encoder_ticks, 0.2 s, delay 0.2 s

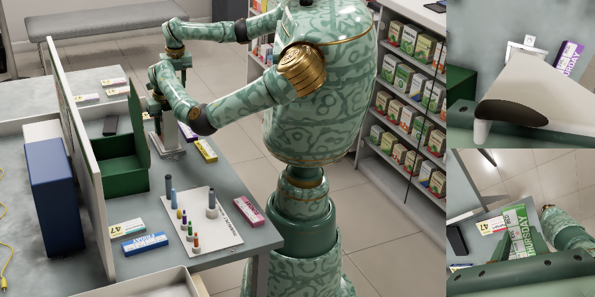R joints 54 38 -50 96 108 -131 -21, 482 -240 122, 0 0 -100, -93 -38 0, 39. L joints 57 -1 -62 69 87 -121 -142, 478 -21 61, 0 -1 -100, -87 -49 0, 39. Torso joints 397. Base. Camera 81 1521 1023, 11 -83 -55, -99 -13 1
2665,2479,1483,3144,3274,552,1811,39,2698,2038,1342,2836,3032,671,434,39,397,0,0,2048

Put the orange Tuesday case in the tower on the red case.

2665,2479,1483,3144,3274,552,1811,29,2698,2039,1342,2837,3033,671,435,70,397,0,0,2048
